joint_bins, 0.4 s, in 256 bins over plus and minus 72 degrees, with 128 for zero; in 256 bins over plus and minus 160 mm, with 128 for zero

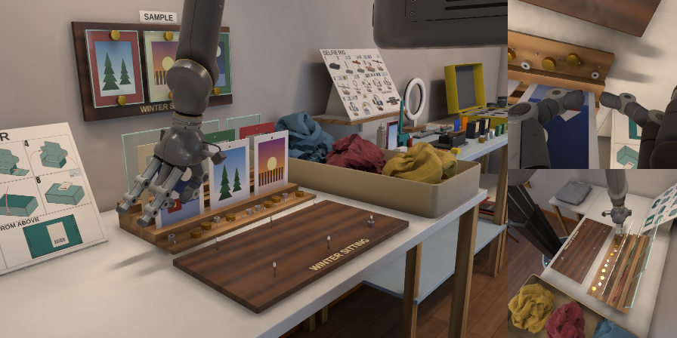R joints 3 62 2 104 -16 2 -73, 619 -7 99, 23 2 -97, 7 100 3, 19, tips 0 -23 158, 30 122 159, 0 20 160, -30 123 159. Torso joints 985. Camera 16 666 401, 50 -83 -25, -86 -51 -3

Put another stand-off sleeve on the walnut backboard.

123 139 125 119 131 121 132 32 128 128 128 128 128 128 128 128 128 128 128 128 128
